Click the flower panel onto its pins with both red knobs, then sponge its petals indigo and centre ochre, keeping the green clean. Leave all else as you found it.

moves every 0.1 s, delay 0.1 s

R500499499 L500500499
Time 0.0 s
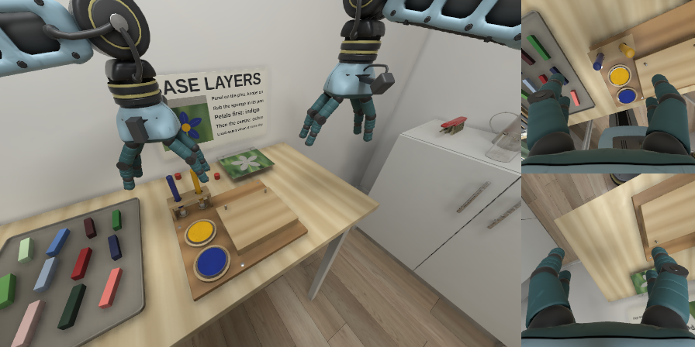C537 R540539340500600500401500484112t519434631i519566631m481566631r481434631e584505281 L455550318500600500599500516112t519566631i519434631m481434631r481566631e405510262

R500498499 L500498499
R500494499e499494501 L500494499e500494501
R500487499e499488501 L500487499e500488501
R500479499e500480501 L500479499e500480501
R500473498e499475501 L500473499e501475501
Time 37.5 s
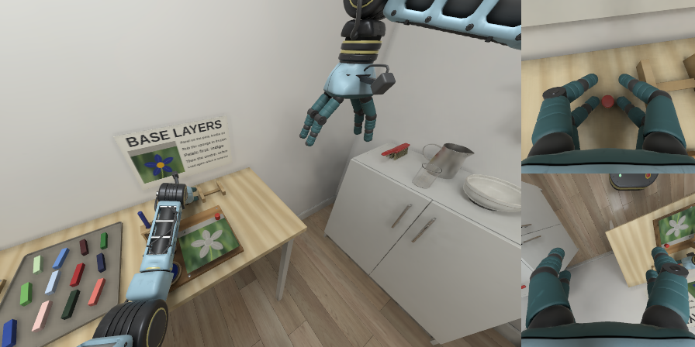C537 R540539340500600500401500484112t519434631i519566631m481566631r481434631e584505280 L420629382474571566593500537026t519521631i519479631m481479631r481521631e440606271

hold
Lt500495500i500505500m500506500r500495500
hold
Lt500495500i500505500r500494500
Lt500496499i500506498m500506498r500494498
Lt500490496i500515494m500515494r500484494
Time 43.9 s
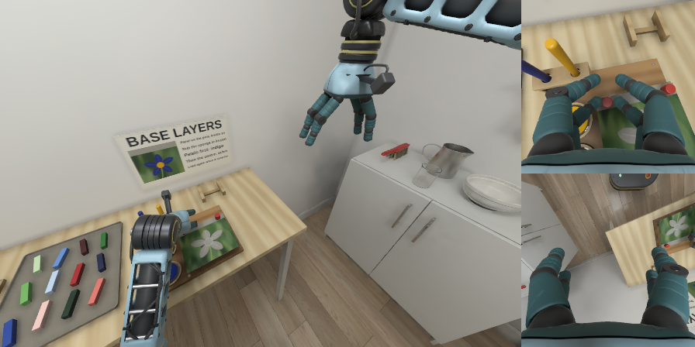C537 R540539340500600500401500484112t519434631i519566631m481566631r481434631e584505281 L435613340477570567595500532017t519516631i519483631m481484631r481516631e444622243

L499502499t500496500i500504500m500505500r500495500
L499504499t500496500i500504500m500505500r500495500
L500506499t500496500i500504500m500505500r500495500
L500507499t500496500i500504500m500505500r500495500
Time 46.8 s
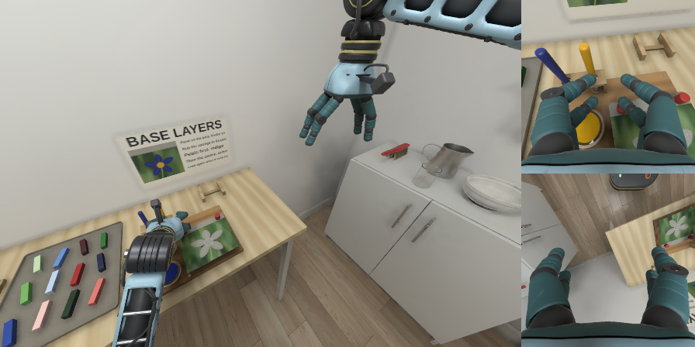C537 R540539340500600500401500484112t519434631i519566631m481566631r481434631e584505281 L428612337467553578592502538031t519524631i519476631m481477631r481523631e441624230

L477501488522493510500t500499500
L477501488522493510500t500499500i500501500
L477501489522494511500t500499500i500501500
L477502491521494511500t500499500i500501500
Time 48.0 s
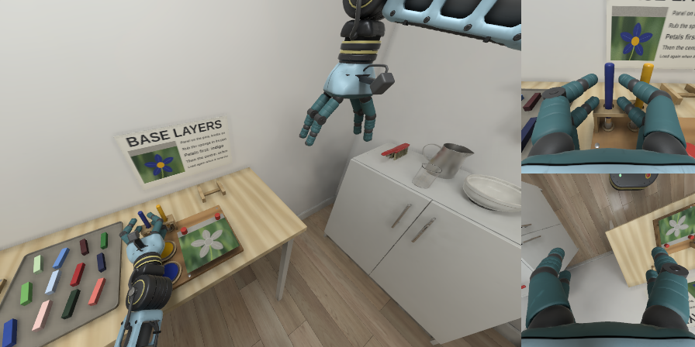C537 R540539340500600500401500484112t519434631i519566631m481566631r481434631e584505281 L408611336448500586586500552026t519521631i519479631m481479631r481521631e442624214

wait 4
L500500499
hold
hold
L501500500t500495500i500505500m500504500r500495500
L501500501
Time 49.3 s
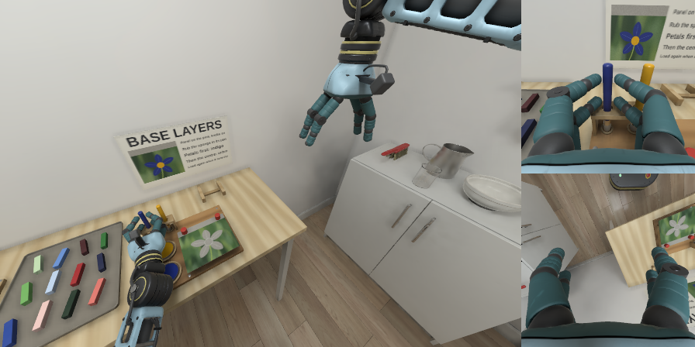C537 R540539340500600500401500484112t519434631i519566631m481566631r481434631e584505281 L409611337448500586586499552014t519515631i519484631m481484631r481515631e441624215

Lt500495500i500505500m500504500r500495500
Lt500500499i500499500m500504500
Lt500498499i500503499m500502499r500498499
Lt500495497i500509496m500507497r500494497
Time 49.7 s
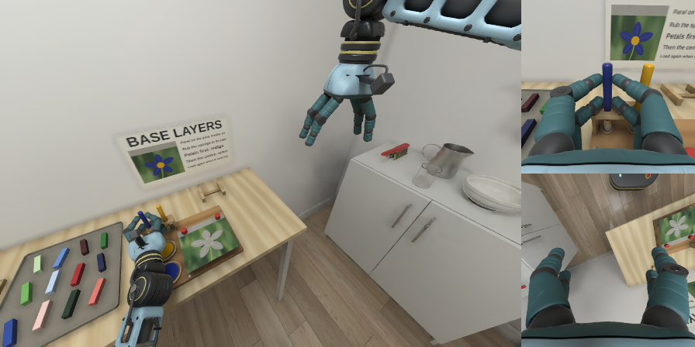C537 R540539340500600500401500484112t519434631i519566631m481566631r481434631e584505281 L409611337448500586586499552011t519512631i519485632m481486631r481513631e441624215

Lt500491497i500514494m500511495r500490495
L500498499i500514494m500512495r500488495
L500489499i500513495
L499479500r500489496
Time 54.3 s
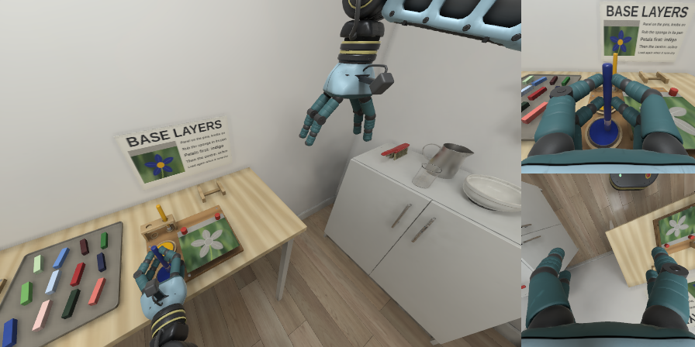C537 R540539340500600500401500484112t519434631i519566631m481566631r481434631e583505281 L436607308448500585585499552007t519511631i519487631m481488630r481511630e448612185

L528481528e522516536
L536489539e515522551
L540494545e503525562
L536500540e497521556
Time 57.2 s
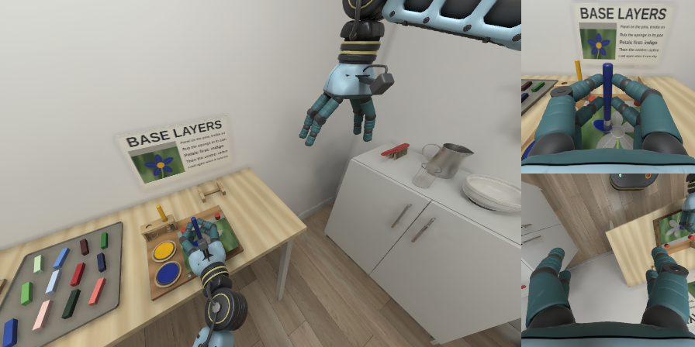C537 R540539340500600500401500484112t519434631i519566631m481566631r481434631e584505281 L454605327448500585585500552007t519511631i519488631m481488630r481511630e454622210

L508498493
L506501491
L502502490
L497502490
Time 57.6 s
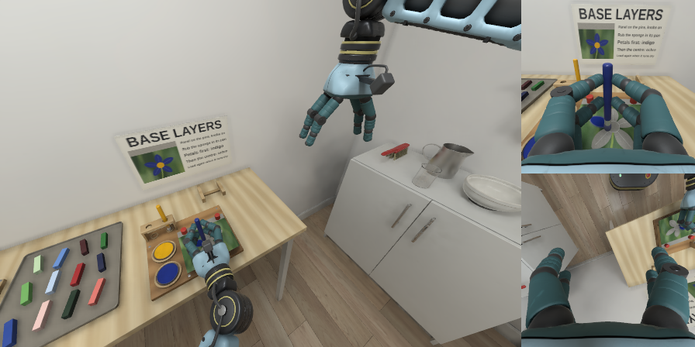C537 R540539340500600500401500484112t519434631i519566631m481566631r481434631e584505281 L457605325448500585585500552007t519511631i519488631m481488630r481511630e455621210

L493501489
L493500488
L495500486
L497501485
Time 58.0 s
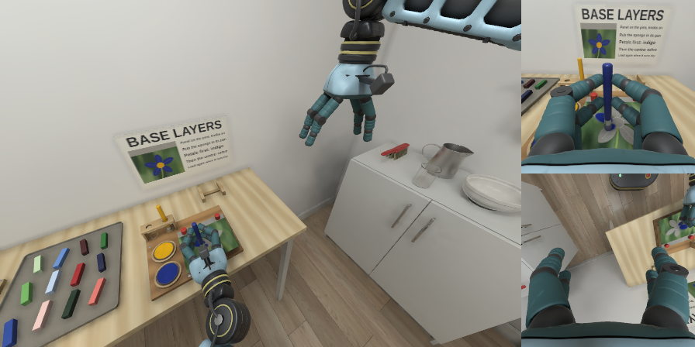C537 R540539340500600500401500484112t519434631i519566631m481566631r481434631e583505281 L456605322448500586586499552007t519511631i519488631m481488630r481511630e453621207

L500500484
L502500485
L506500493
L508500502
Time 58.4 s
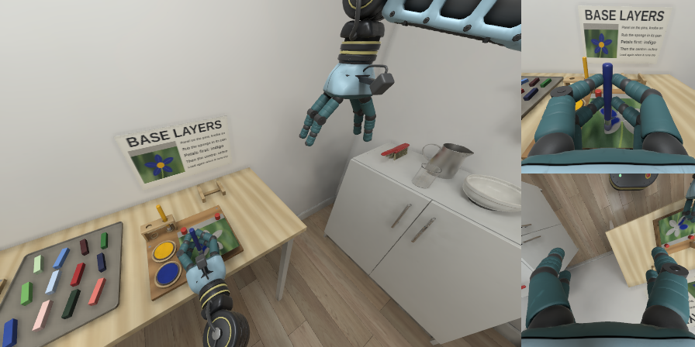C537 R540539340500600500401500484112t519434631i519566631m481566631r481434631e584505281 L456605317448500586586499552007t519511631i519488631m481488630r481511630e451620203

L508500509
L506500512
L503500512
L501500512
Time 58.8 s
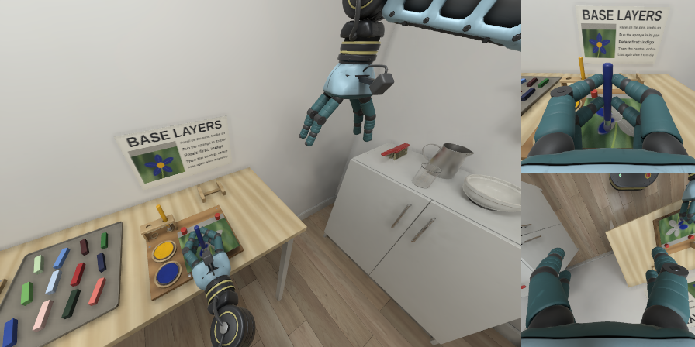C537 R540539340500600500401500484112t519434631i519566631m481566631r481434631e583505281 L458605320448500585585500552007t519511631i519488631m481488630r481511630e453620205

L498500512
L497500511
L500498509
L504497507e502502511
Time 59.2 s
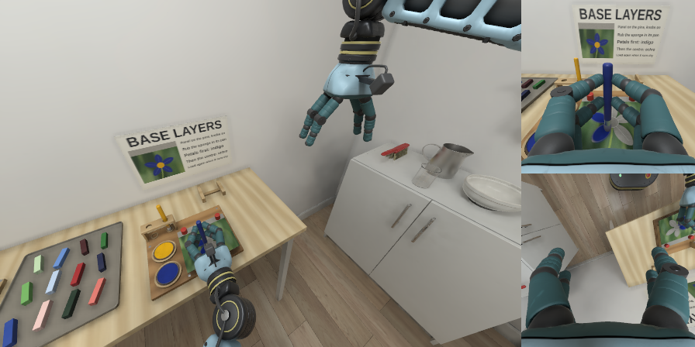C537 R540539340500600500401500484112t519434631i519566631m481566631r481434631e583505281 L458605324448500585585500552007t519511631i519488631m481488630r481511630e455621209

L508498506e499503513
L510501505e497503513
L510502499e497502507
L508501494
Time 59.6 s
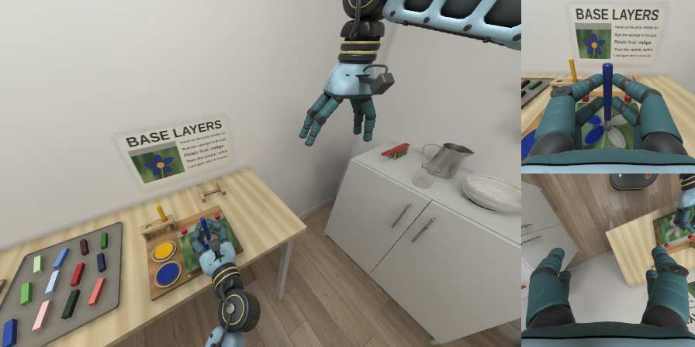C537 R540539340500600500401500484112t519434631i519566631m481566631r481434631e583505281 L460605326448500585585500552007t519511631i519488631m481488630r481511630e455622213

L509501490
L510500490
L511500492
L513500494e500501504
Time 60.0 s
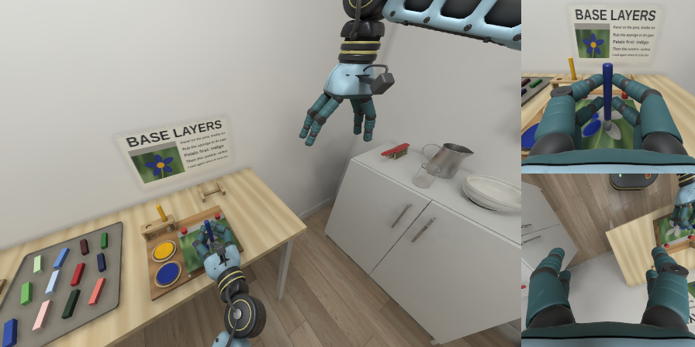C537 R540539340500600500401500484112t519434631i519566631m481566631r481434631e584505281 L464605324448500585585500552007t519511631i519488631m481488630r481511630e455622212

L514500497e499502509
L514500499e498502512
L507500504
L499500508
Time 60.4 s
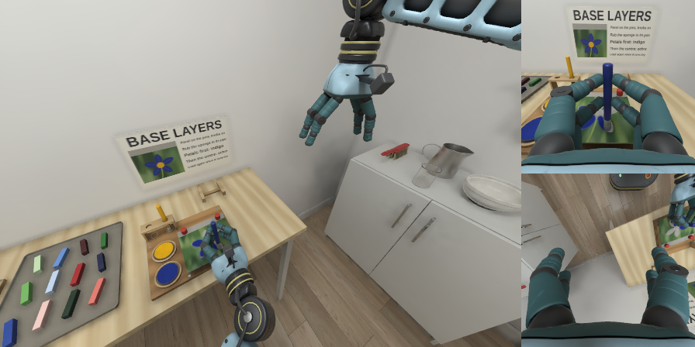C537 R540539340500600500401500484112t519434631i519566631m481566631r481434631e583505281 L469605323448500585585500552007t519511631i519488631m481488630r481511630e455622214

L492500509
L488500509
L486500506
L485500504
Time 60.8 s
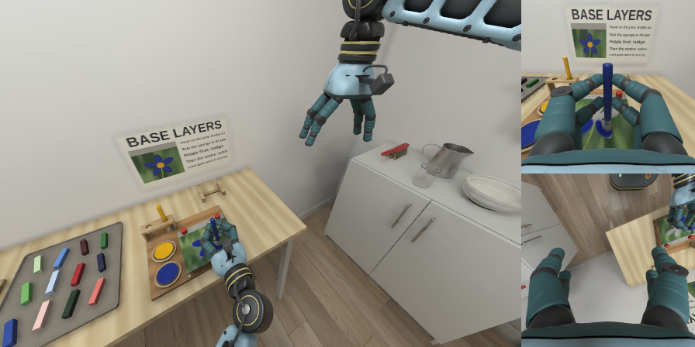C537 R540539340500600500401500484112t519434631i519566631m481566631r481434631e583505281 L467605326448500585585500552007t519511631i519488631m481488630r481511630e454623217

L486500501
L486500499
L490498498
L493495497
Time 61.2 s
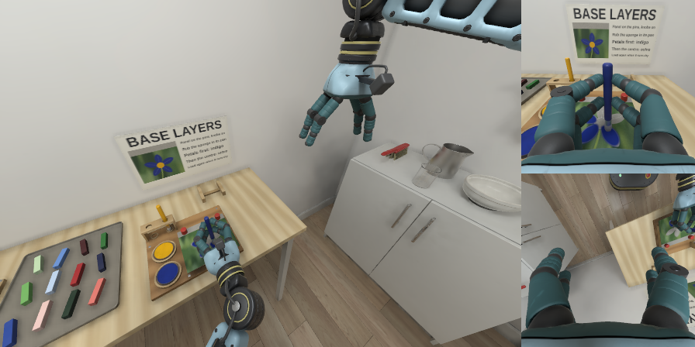C537 R540539340500600500401500484112t519434631i519566631m481566631r481434631e583505281 L462605327448500585585499552007t519511631i519488631m481488630r481511631e452623217

L492491495
L490489493
L491491494t499486493
hold
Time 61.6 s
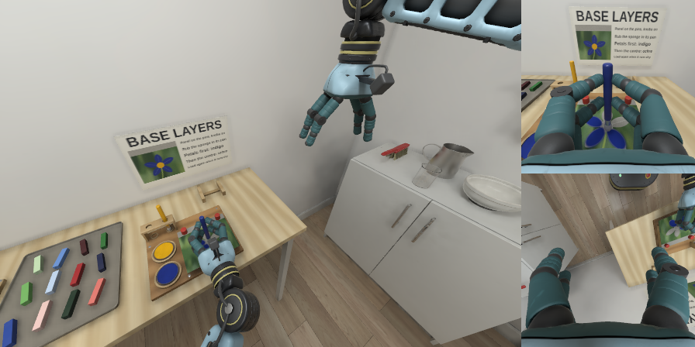C537 R540539340500600500401500484112t519434631i519566631m481566631r481434631e584505281 L460602325448500586586500552007t519511631i519488631m481488630r481511631e451623215

hold
hold
hold
L492499494
L483499488
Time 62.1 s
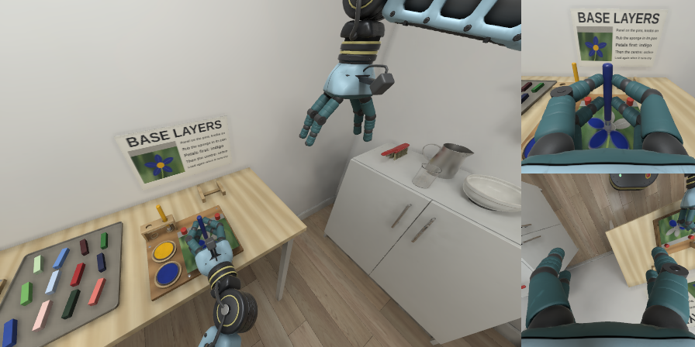C537 R540539340500600500401500484112t519434631i519566631m481566631r481434631e584505281 L459602325448500585585500552007t518511631i519488631m481488630r481511631e450623214

L471499480
L462499474
L455500469
L453502467
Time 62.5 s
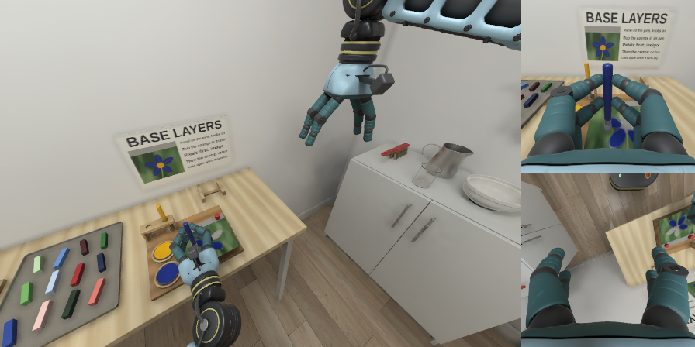C537 R540539340500600500401500484112t519434631i519566631m481566631r481434631e584505281 L451602320448500586586500552007t518511631i519488631m481488630r481511631e444622208

L455508467
L460513468
L469515474
L477515480
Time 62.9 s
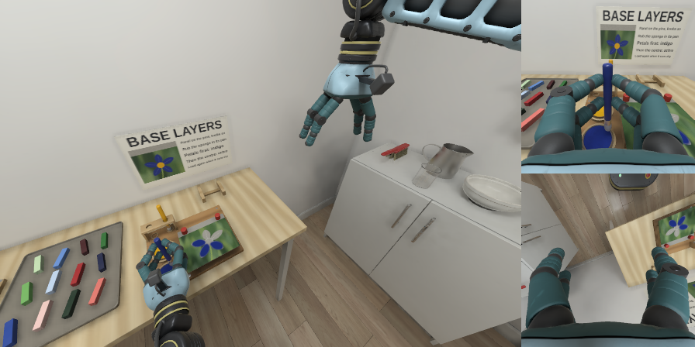C537 R540539340500600500401500484112t519434631i519566631m481566631r481434631e584505281 L437604310449500586586500551007t518511631i519488631m481488630r481511631e431617195

L486513487
L493512493
L501508499
L508504504
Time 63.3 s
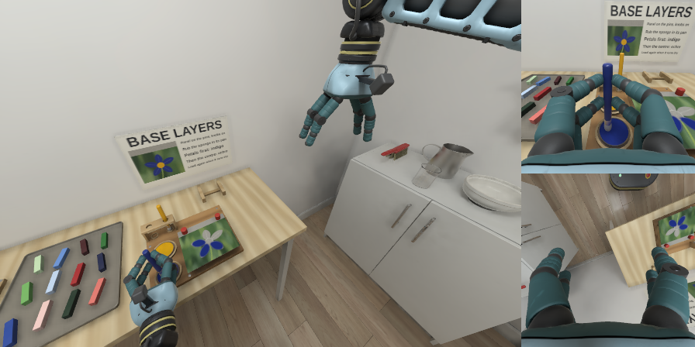C537 R540539340500600500401500484112t519434631i519566631m481566631r481434631e584505281 L431609305448500586586499552007t518511631i519488631m481488630r481511631e425613190

L514501508
L515501508
L507501503
L496501497500500500500
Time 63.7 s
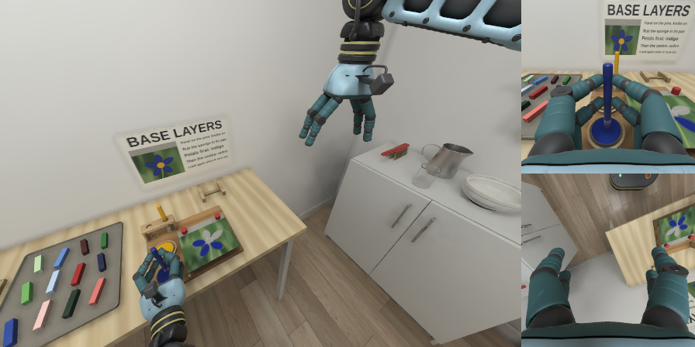C537 R540539340500600500401500484112t519434631i519566631m481566631r481434631e584505281 L435609307448500585585500552007t518511631i519488631m481488630r481511630e428615192

L487501492
L485501490
L493501495
L503500501
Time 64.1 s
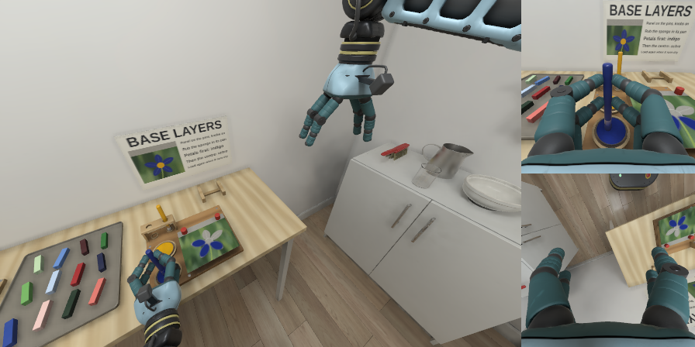C537 R540539340500600500401500484112t519434631i519566631m481566631r481434631e584505281 L432609305448500585585500552007t518511631i519488631m481488630r481511631e426614191

L511497506
L514493508
L514484508
L515478510
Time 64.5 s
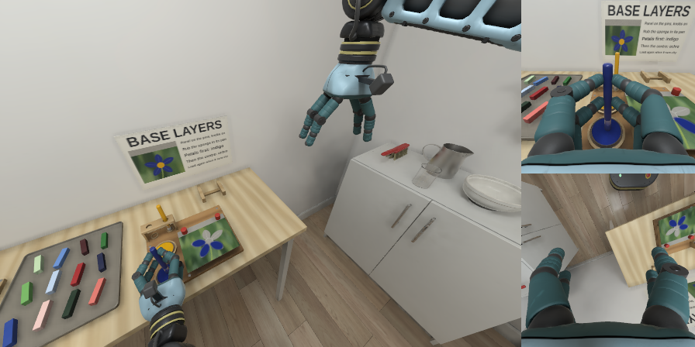C537 R540539341500600500401500484112t519434631i519566631m481566631r481434631e584505281 L434609307448500585585500552007t518511631i519488631m481488630r481511630e428615192

L523479518t501486494i500522489m500520490r500479489
L532485528
L541491538
L545495543
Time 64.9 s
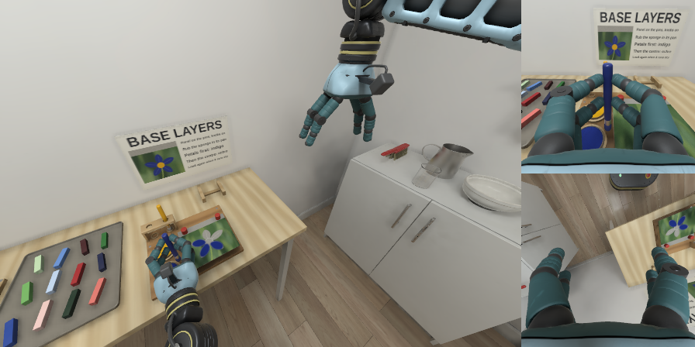C537 R540539340500600500401500484112t519434631i519566631m481566631r481434631e584505281 L443602314447500585585500553007t519511631i519488631m481488630r481511630e437619199

L544497542
L541498538
L530503528
L520509518
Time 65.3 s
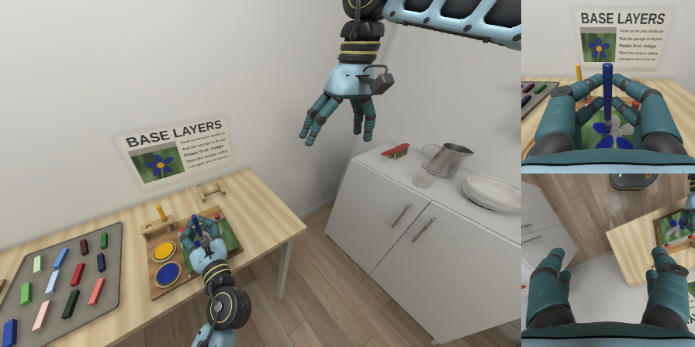C537 R540539340500600500401500484112t519434631i519566631m481566631r481434631e583505281 L455601326447500585585500553007t519511631i519488631m481488630r481511630e450623214

L509512509
L503510503
L500507500
hold
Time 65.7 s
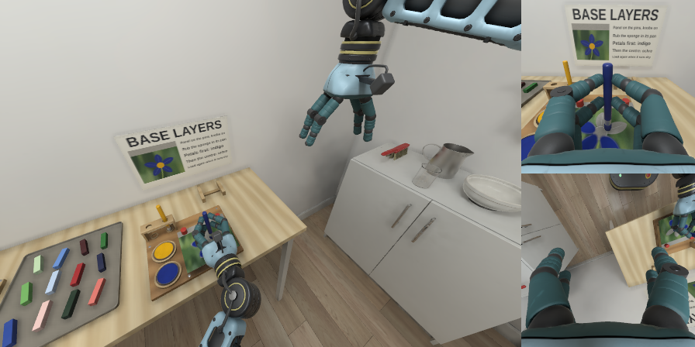C537 R540539340500600500401500484112t519434631i519566631m481566631r481434631e584505281 L460605331448499585585500552007t519511631i519488631m481488630r481511630e453623219

hold
hold
L503501499
L507500500
L511500503e502501509
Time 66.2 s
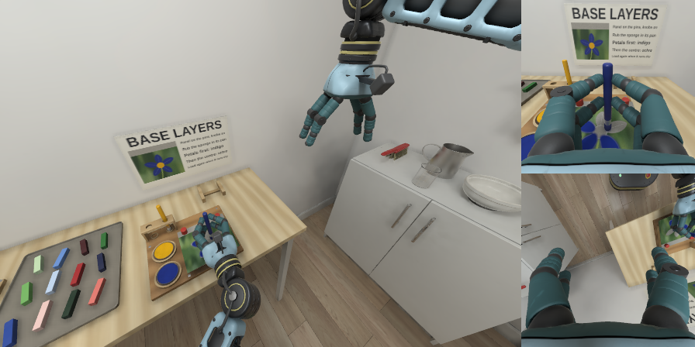C537 R540539340500600500401500484112t519434631i519566631m481566631r481434631e584505281 L461605331448499585585500552007t519511631i519488631m481488630r481511630e452623219

L512500506e500501514
L511500509e498501517
L508500511e499500518
L506500513e500500518
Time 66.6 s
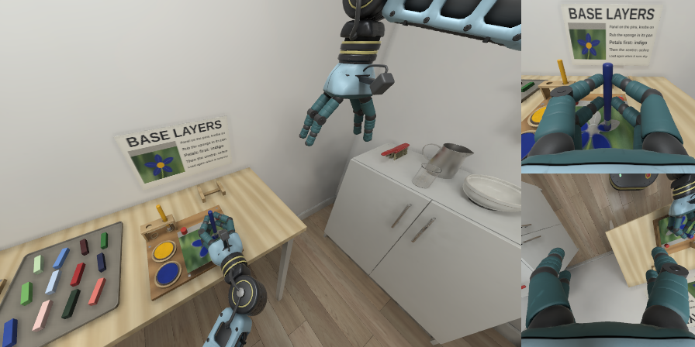C537 R540539340500600500401500484112t519434631i519566631m481566631r481434631e583505281 L464605333448500585585500552007t519511631i519488631m481488630r481511630e453623223

L504500514e497500519
L498500509e493501512
L491500501
L486500494
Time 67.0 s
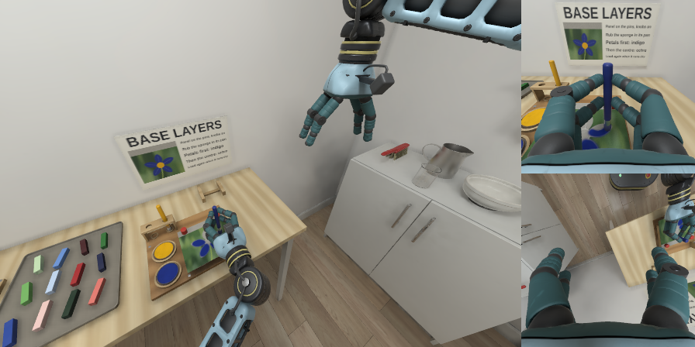C537 R540539340500600500401500484112t519434631i519566631m481566631r481434631e583505281 L466605337448500585585500552007t519511631i519488631m481488630r481511630e452623229

L486500490
L488500488
L490500487
L493500486
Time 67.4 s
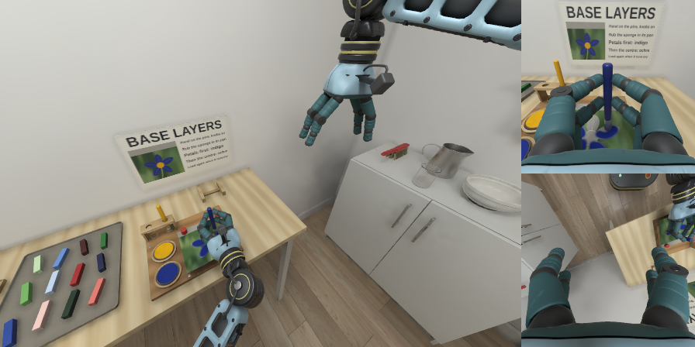C537 R540539340500600500401500484112t519434631i519566631m481566631r481434631e584505281 L462605335448500585585500552007t519511631i519488631m481488630r481511630e449624227

L495500486
L494498489
L491497494
L488498498500500500500
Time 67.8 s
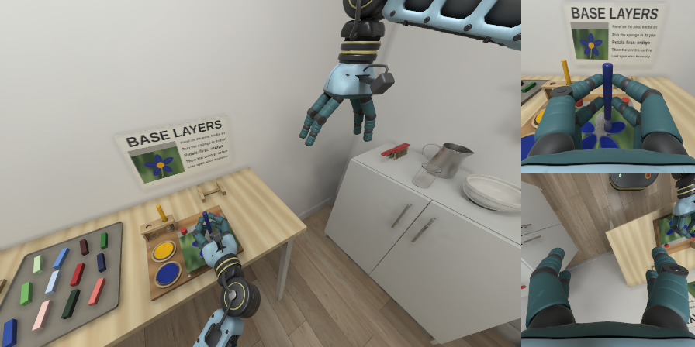C537 R540539340500600500401500484112t519434631i519566631m481566631r481434631e584505281 L460605331448500585585500552007t519511631i519488631m481488630r481511630e447624223

L488501500
L492503503
L496502506
L498501510
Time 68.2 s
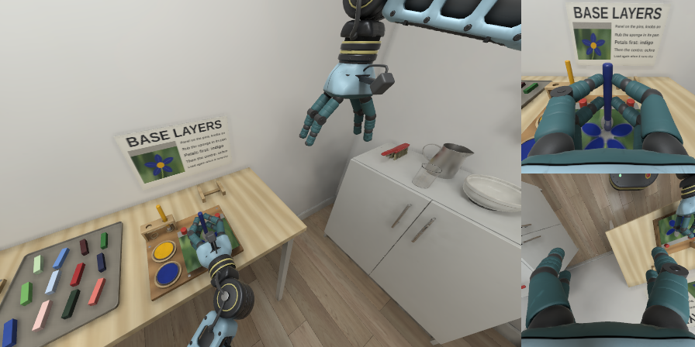C537 R540539340500600500401500484112t519434631i519566631m481566631r481434631e584505281 L457605331448500586586500552007t519511631i519488631m481488630r481511630e445624222

L497500511
L495500512
L493500510
L490501509
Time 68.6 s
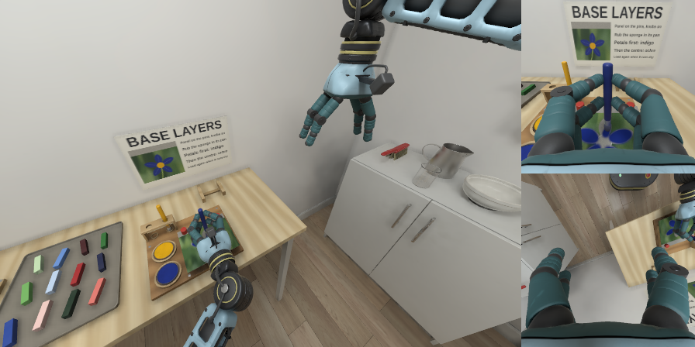C537 R540539340500600500401500484112t519434631i519566631m481566631r481434631e583505281 L456605335448500585585500552007t519511631i519488631m481488630r481511630e446624225

L489500506
L490501500
L493501493
L498501488
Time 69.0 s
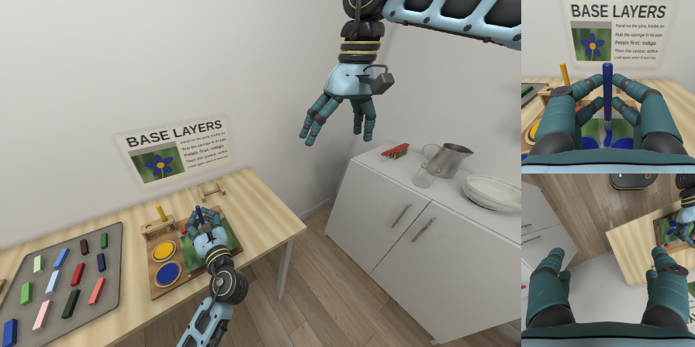C537 R540539340500600500401500484112t519434631i519566631m481566631r481434631e583505281 L453605337448500585585500552007t519511631i519488631m481488630r481511630e444624226

L501500486
L504501486
L506501488
L509500490
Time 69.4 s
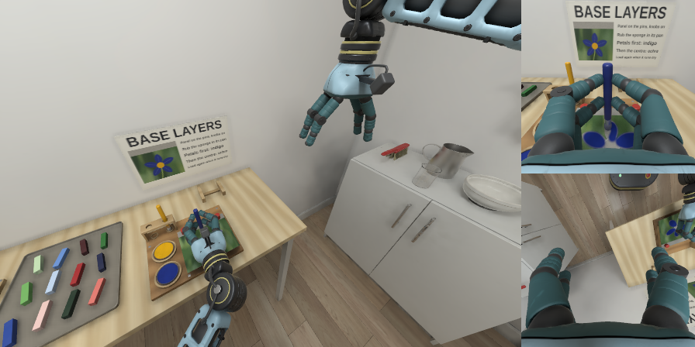C537 R540539340500600500401500484112t519434631i519566631m481566631r481434631e584505281 L453605333448500586586500552007t519511631i519488631m481488630r481511630e444624223

L509499493
L504493496
L495487498
L478482501
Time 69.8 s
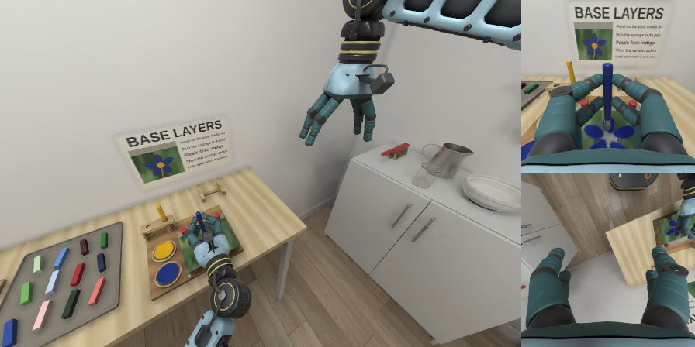C537 R540539340500600500401500484112t519434631i519566631m481566631r481434631e584505281 L456605331448500585585500552007t519511631i519488631m481488630r481511630e445624222

L463482503
L450483505
L444484506e472500500
L441487507e469499501
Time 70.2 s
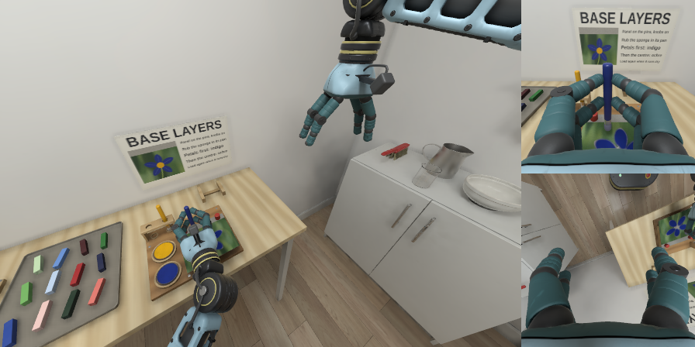C537 R540539340500600500401500484112t519434631i519566631m481566631r481434631e583505281 L448600332448500585585500552007t519511631i519488631m481488630r481511630e441624221

L440490507e467498500
L440494507e468496499
L442497506e468495498
L449499505500499501500
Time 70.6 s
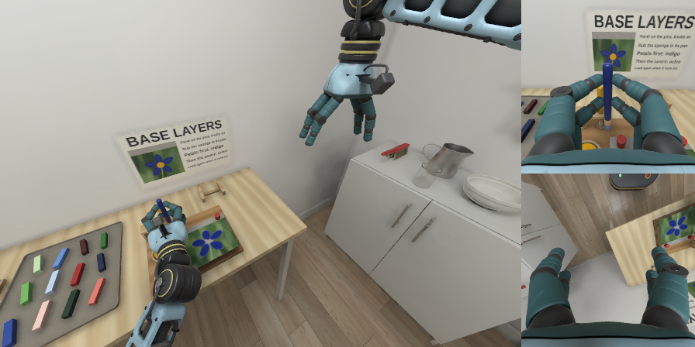C537 R540539340500600500401500484112t519434631i519566631m481566631r481434631e584505281 L427596335448500586586500552007t519511631i519488631m481488630r481511630e431624221

L458501504
L468502503
L477503501
L486502500t499487494i501522489m501520490r501479488
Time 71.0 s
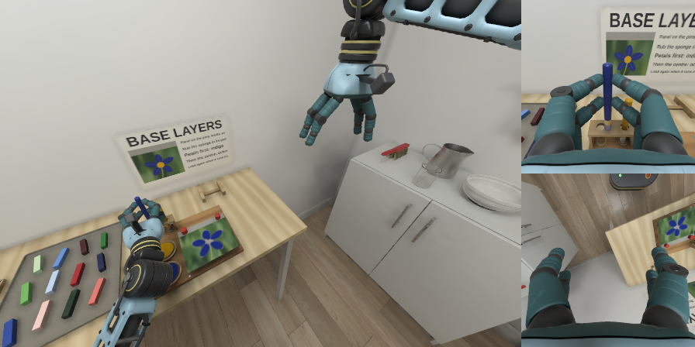C537 R540539340500600500401500484112t519434631i519566631m481566631r481434631e584505281 L413596337448500585585501552007t519511631i519488631m481488630r481511630e423622220

hold
hold
hold
hold
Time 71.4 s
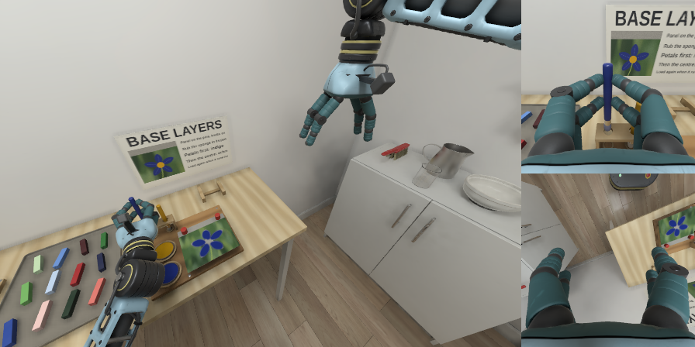C537 R540539340500600500401500484112t519434631i519566631m481566631r481434631e584505281 L408596337448500585585501552007t518511631i519488631m481488630r481511630e421622220

L500501500
L500503500
L501508500
L501513499
L501520499e502500493
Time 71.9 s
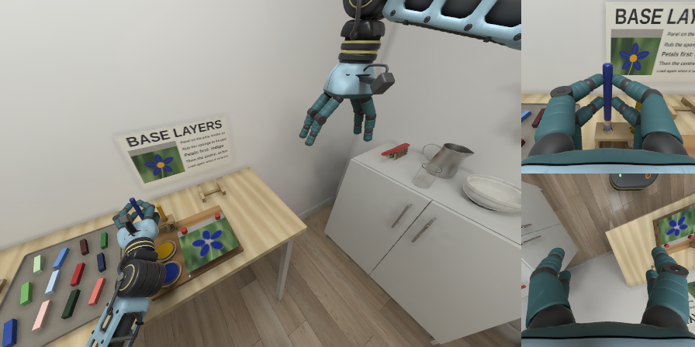C537 R540539340500600500401500484112t519434631i519566631m481566631r481434631e584505281 L409598338448500585585501552007t518511631i519488631m481488630r481511630e422622219

L500526498
L500528499
L500527499500500499500
L500521499
